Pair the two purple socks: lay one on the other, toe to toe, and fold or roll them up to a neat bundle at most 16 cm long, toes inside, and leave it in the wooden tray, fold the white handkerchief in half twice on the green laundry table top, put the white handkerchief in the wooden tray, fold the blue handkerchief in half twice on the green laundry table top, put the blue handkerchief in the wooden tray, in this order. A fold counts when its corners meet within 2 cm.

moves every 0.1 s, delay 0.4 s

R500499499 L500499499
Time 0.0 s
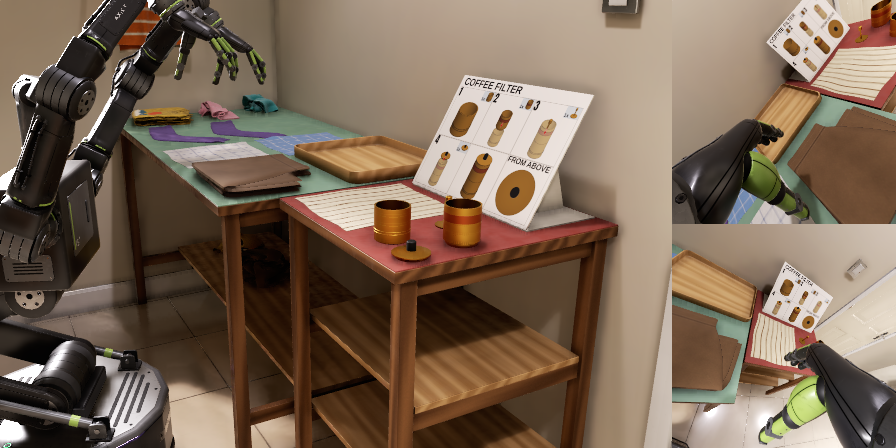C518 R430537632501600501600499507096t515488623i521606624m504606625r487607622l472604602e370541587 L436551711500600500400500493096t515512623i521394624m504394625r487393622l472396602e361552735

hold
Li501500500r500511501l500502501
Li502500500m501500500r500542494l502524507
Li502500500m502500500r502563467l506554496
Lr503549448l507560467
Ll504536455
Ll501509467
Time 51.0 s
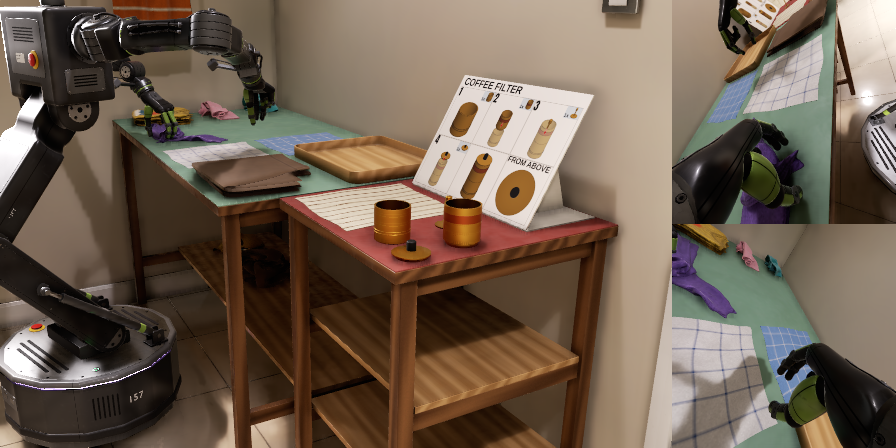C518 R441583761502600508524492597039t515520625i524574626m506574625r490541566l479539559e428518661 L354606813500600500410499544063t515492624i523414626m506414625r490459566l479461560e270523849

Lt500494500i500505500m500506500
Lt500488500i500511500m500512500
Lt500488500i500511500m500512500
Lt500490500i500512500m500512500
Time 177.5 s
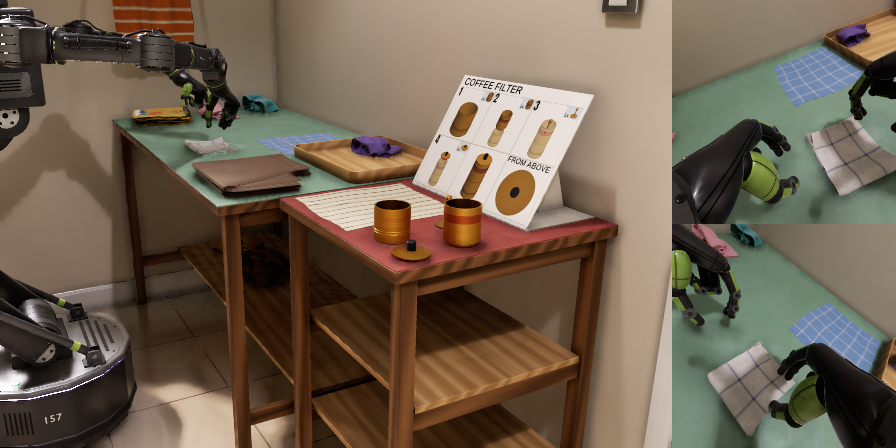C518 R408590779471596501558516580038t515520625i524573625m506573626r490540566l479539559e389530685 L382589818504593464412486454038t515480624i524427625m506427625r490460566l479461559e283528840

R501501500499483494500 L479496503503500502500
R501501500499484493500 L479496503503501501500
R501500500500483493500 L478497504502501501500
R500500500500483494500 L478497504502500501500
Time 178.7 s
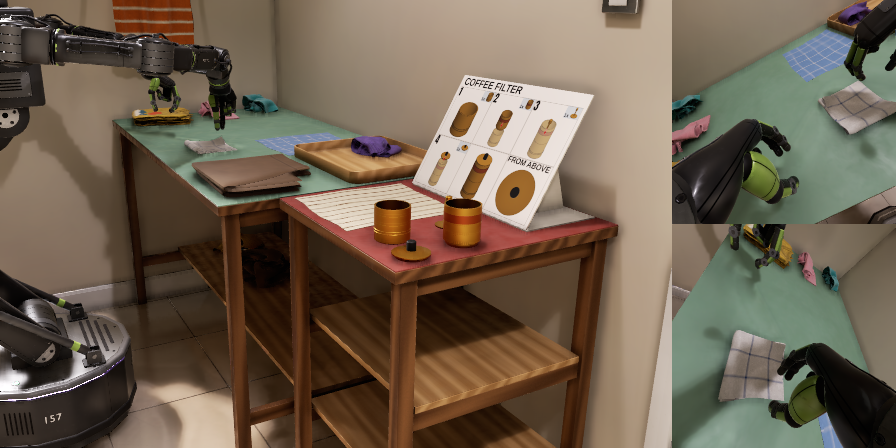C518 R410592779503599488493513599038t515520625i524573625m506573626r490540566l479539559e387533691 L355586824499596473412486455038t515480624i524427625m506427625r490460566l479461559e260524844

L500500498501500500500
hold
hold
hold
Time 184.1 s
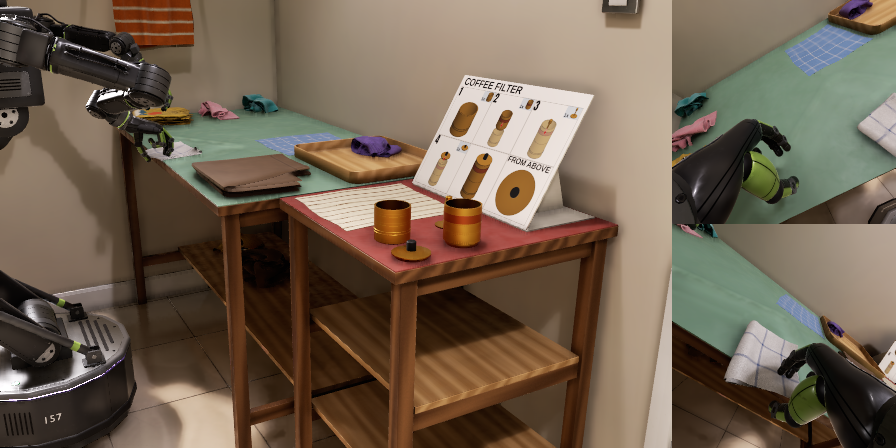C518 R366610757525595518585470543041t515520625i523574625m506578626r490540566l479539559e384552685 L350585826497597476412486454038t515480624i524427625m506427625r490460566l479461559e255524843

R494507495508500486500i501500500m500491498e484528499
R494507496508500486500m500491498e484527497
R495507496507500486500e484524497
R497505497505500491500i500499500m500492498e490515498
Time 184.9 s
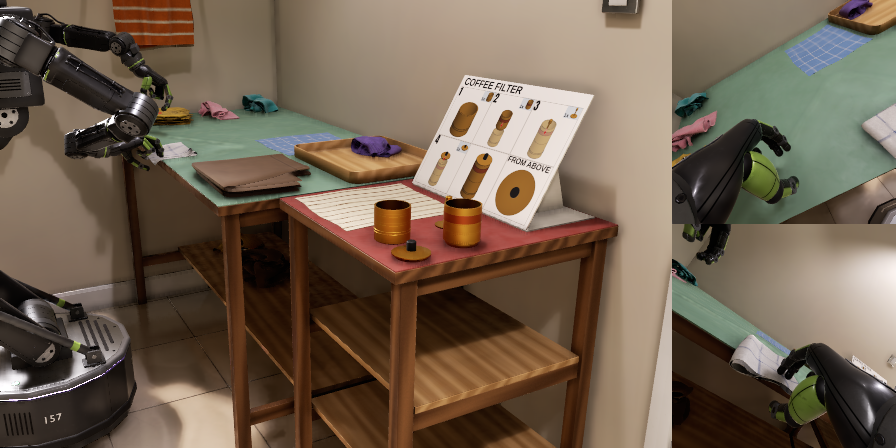C518 R363614756560570537563429533040t515520625i524574625m507575626r490540566l479539559e373569686 L350585825497597476412486454038t515480624i524427625m506427625r490460566l479461559e255524843

Ri499499500
Rm500492498
hold
hold
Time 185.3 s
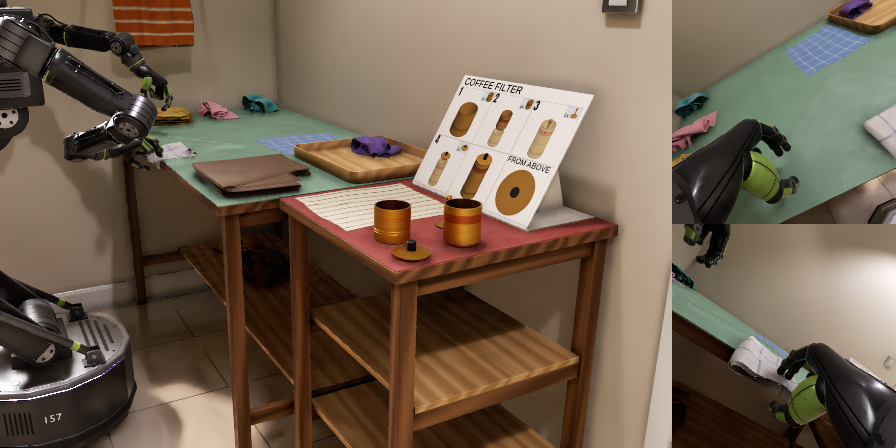C518 R363614756561570538562429532039t515520625i524574625m506574625r490540566l479539559e373569686 L350585826497597476412486454038t515480624i524427625m506427625r490460566l479461559e255524843

hold
R501504499503501495500e493509498
R502505500506501489500m500492498e488516496
R503506500506500487500e487518494
R505506501506500488500t500501500m500497500e488515494
R506504501505500491500t500506499i500497499r500500499e490512495
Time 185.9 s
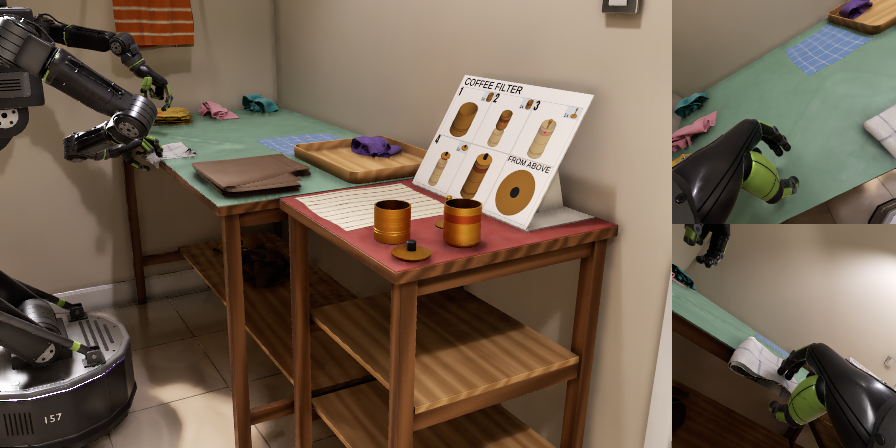C518 R363614756563567539560426531039t515520625i523573625m506573625r490540566l479539559e372571686 L350585825497597476412486454038t515480624i524427625m506427625r490460566l479461559e255524843

R505503501503500494500t500505500i501496500m500501501r500500501e493508495
R503501500501500499500t500507499i500496500m500498500r500500499e497505494
R501498499499500503500t500503500m500496500r500500501e500502492
R501496499497500506500t500503500i500495500e503500490
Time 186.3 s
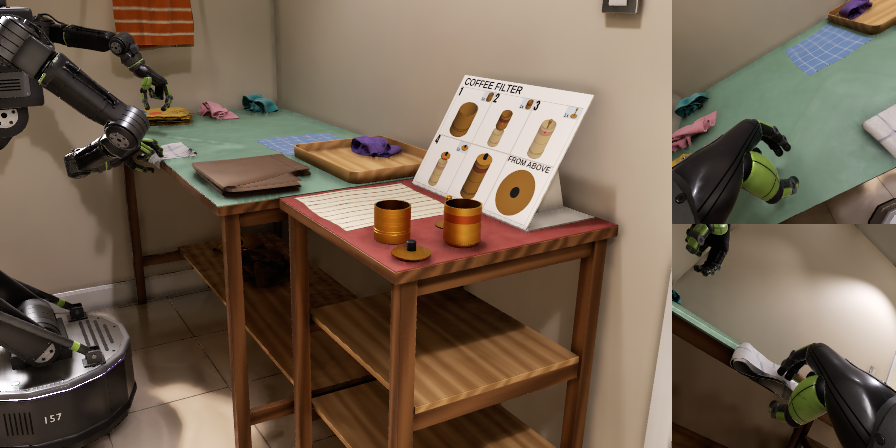C518 R365615757573553544547415524037t515520625i523573625m507572624r490540566l479539559e368576684 L350585825497597476412486454038t515480624i524427625m506427625r490460566l479461559e255524843

R501496498496500507500i500495500m500496500e503499490
R500497498497500505500m500495500
Rt500503499m500498499r500500499
Rt501513497i499491498m499493498r500500497l500501498
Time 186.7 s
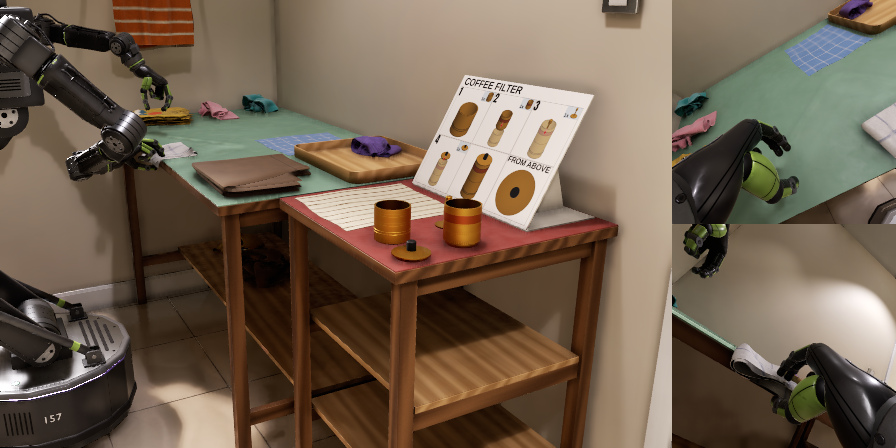C518 R366614757573553543548415524028t515527624i524570626m507570625r490540566l479539559e367578681 L350585825497597476412486454038t515480624i524427625m506427625r490460566l479461559e255524843

Rt502522493i498487496m499489496l501500497
Rt502520493i498486496m499488496r500500497l501501497
Rt501510496i499489497m500491497r500500497l501501497
Rt500500501i499493499m500495499r500500497
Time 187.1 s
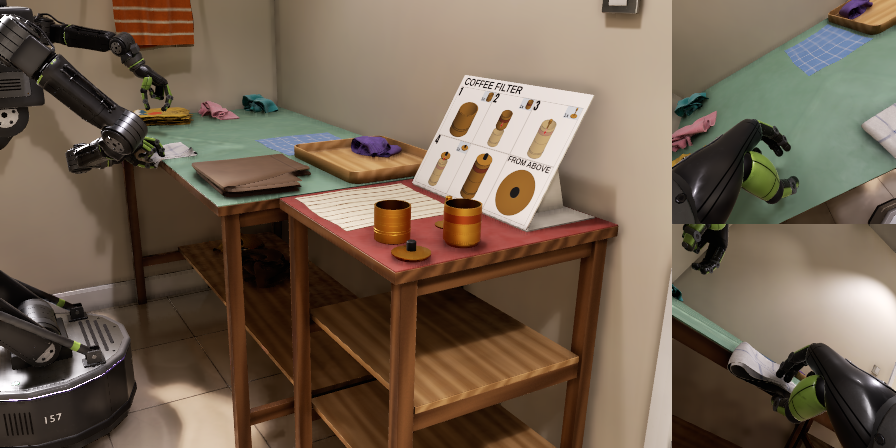C518 R366614757570557542551418527020t516532623i524567626m507568625r490540565l478539559e368578679 L350585825497597476412486454038t515480624i524427625m506427625r490460566l479461559e255524843

Rt500496502i500495499m500496500r500500497l500500498
Rt500495502m500497500r500500497l500500498
Rt500495502i500496499l500500498
Rt499496502m500498500r500501498l500501499
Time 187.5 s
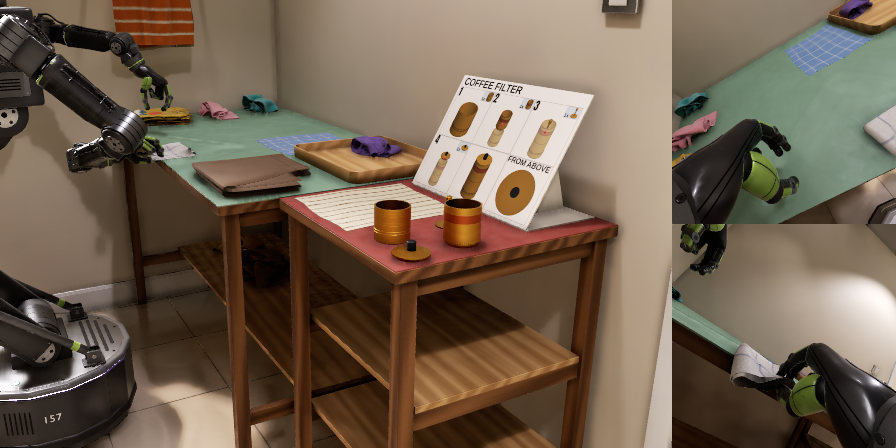C518 R366613757571557542551418526004t516545620i523563625m506564624r490540562l479540555e368578679 L350585825497597476412486454038t515480624i524427625m506427625r490460566l479461559e255524843

R500502499t499496502i500497500r500502500
Rt500497501l500500501
Rt500498500r500500502l500499502
Rr500499503l500499503
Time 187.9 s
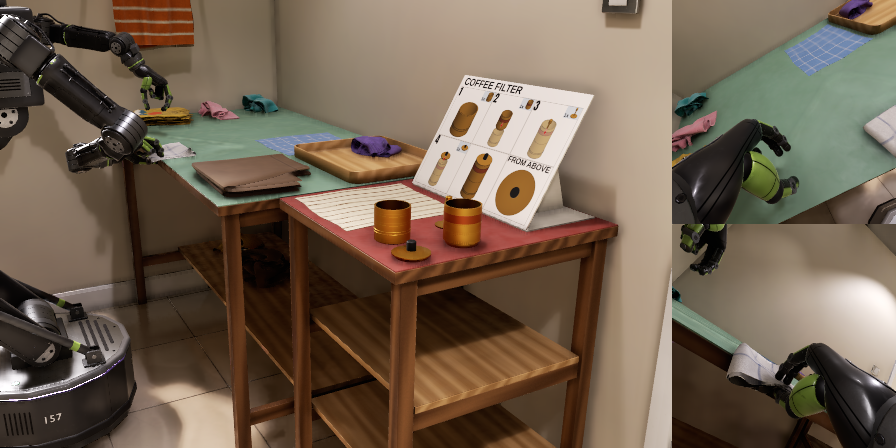C518 R366613757571557542551418526010t516539622i524563625m507564625r490540559l479540553e368578679 L350585825497597476412486454038t515480624i524427625m506427625r490460566l479461559e255524843

R500501499498500503500t500499500l500500502e500502496
R499499499496500507500t500498500i499497499r500500502l501499502e499503489
R499497499495500510500t500500501i499498500m500495500r500500505l501499504e498504485
R500496498495500510500e498504484
R499495498496499508500t500499501m500497500e497505487
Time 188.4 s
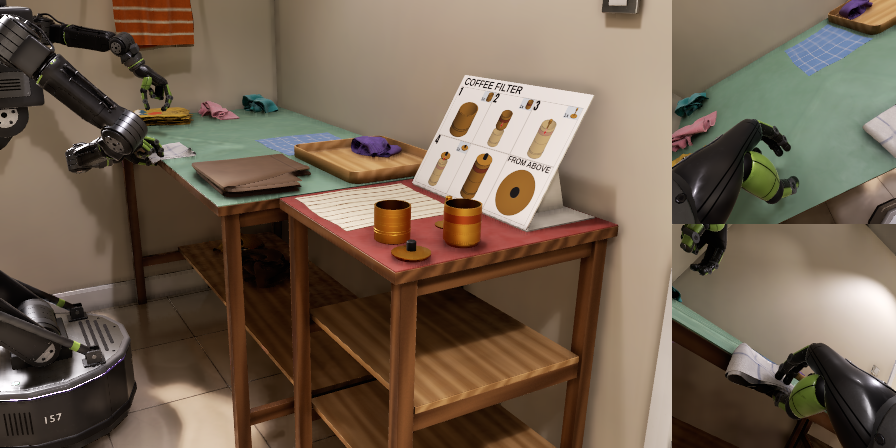C518 R365613757570557542551418526015t515535624i524564626m507565625r491541561l478540555e368578679 L350585825497597476412486454038t515480624i524427625m506427625r490460566l479461559e255524843

R498495498t501509497i499492498m499494497r499500499e496505491
R498495497t502519493i499488496m499490495r499500497l500500498e495505494
R499495498t502524490i498487495m499488495e495504495
R499496498r500500497l501500497e495504496
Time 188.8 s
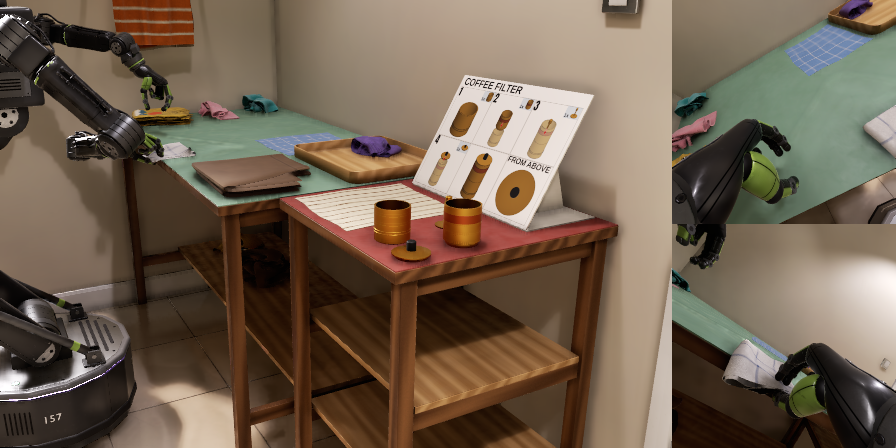C518 R365612757561570537562428532014t515534625i523562626m507563626r491541566l479539559e367580673 L350585825497597476412486454038t515480624i524427625m506427625r490460566l479461559e255524843

R498496498t502516493r500500497e495505496
R499495498t502517492i499489496l501501497e496504497
R499495498r500500497
R502491500500501501500i498488496m500491496l500500498
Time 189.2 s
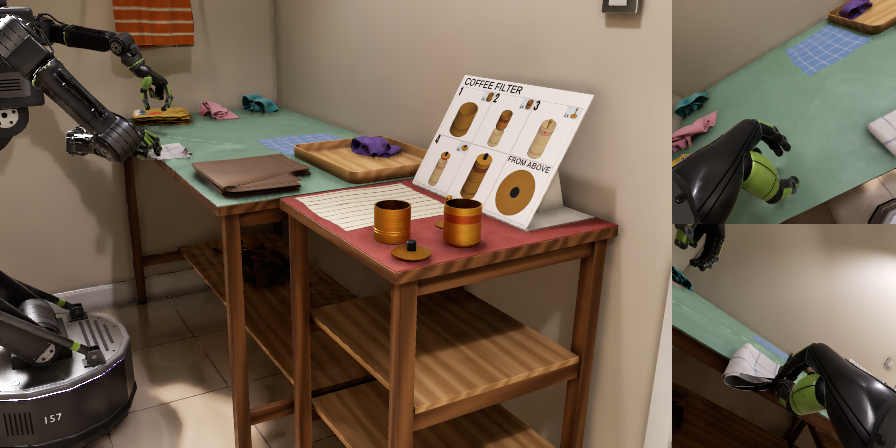C518 R364610756560570537562429533000t516543622i523558625m506557624r490540563l479539557e365582670 L350585825497597476412486454038t515480624i524427625m506427625r490460566l479461559e255524843

R505483502498502501500r500501497l500500498
R507478503497502501500t502518492
R508476504497501501500r500501498l500501498e501498503
R508475503498501501500m499491496r500501498e500499501
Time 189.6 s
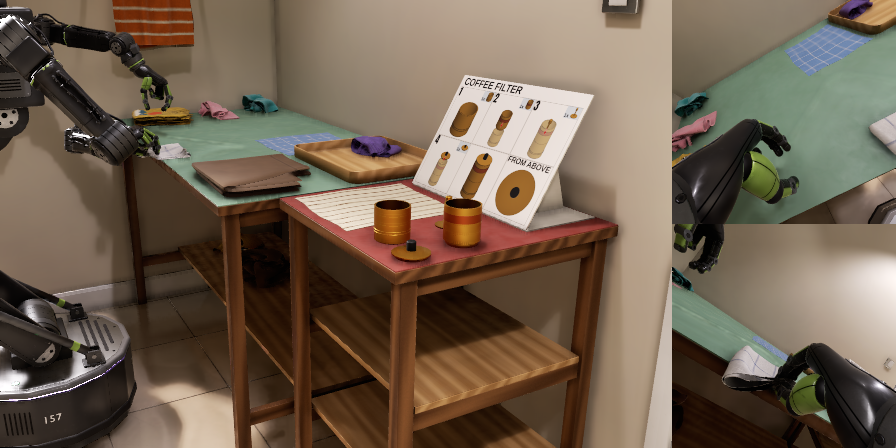C518 R364608756560571537563429533000t516543622i524557625m506557624r490540560l479540554e364583669 L350585825497597476412486454038t515480624i524427625m506427625r490460566l479461559e255524843

R509476501499501501500i498488495l500501499
R511472501499501500500r500501499l500501499
R514467501r500502499
R515463500e514485505
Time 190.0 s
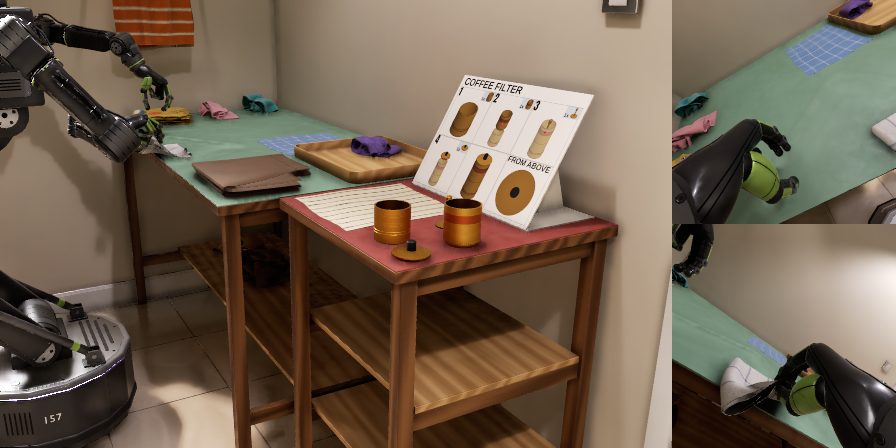C518 R368598758560574532565432534000t515543622i523557625m506556624r490541557l478541552e365581670 L350585826497597476412486454038t515480624i524427625m506427625r490460566l479461559e255524843

R516462499e516483505
R516462499e515483505
R516462500e513483505
R512470500e510486504
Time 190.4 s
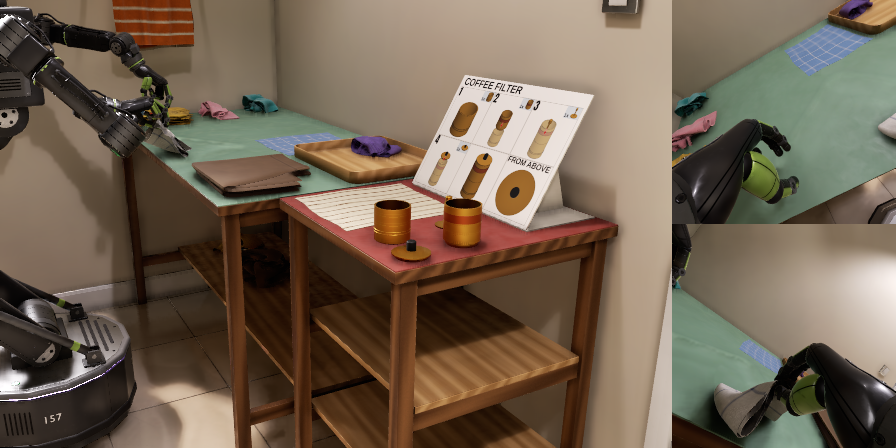C518 R372587759560574531566433534000t515542622i523557625m505556624r490543556l478541551e368578671 L350585825497597476412486454038t515480624i524427625m506427625r490460566l479461559e255524843

R506485499
hold
hold
hold
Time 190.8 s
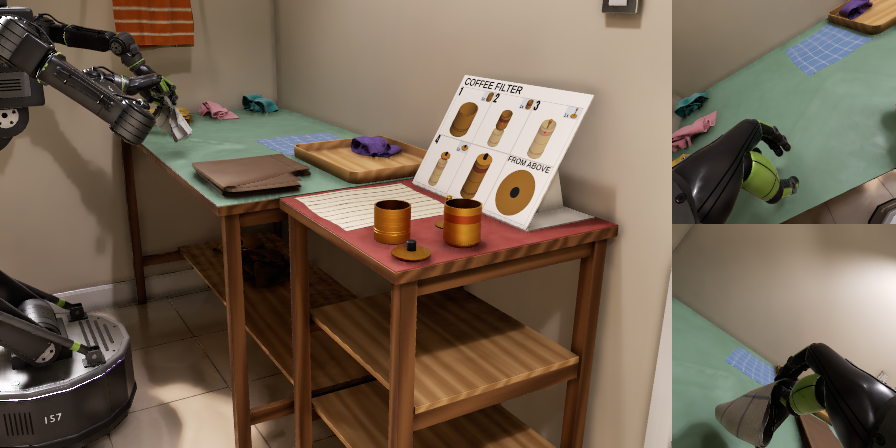C518 R380569759560574531566433534000t515543622i523557625m505556624r490544556l478542551e376569674 L350585825497597476412486454038t515480624i524427625m506427625r490460566l479461559e255524843

hold
hold
hold
hold
